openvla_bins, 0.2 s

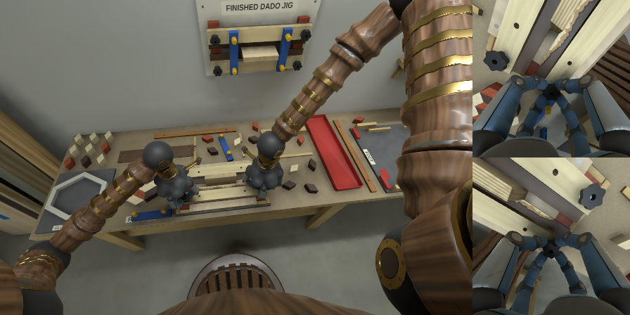R 101 119 804, 0 55 83, 100 8 -6, 29, tips 0 -25 177, 24 -1 178, 0 24 177, -24 0 178. L -217 149 783, 0 55 83, 100 6 -4, 29, tips 0 25 177, 24 0 178, 0 -24 178, -25 1 178. Base. Camera 787, 0 -55 -83

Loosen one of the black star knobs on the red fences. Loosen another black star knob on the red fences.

128 128 128 128 128 128 19 128 126 129 133 129 130 128 133 130 125 128 130 128 128 128 128 128 128 19 128 130 129 132 129 130 128 123 131 123 129 131 128 128 128
